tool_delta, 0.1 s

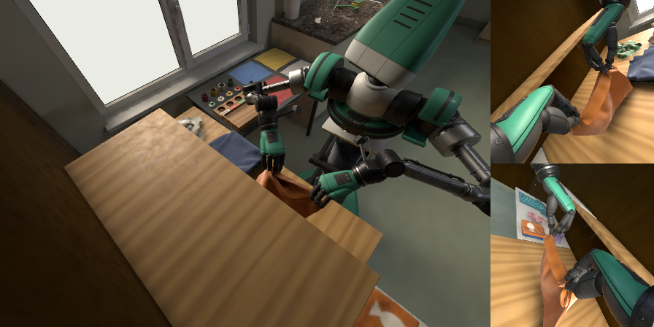R 76 643 435, 4 96 -27, 12 -28 -95, 0, tips 13 36 125, 22 51 126, 2 52 126, -12 43 120, -28 48 109. L 187 637 323, -28 96 -4, 95 29 14, 0, tips 14 -39 125, 22 -50 126, 5 -50 125, -12 -47 122, -28 -49 109. Base. Camera 949, -5 81 58, 100 6 0

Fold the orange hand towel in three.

R508503464492500501499t509549471i496473485m503484491r501499500l500500500 L507497462508500499500t507455472i496527486m500513493r500500500l500500500 B500500500
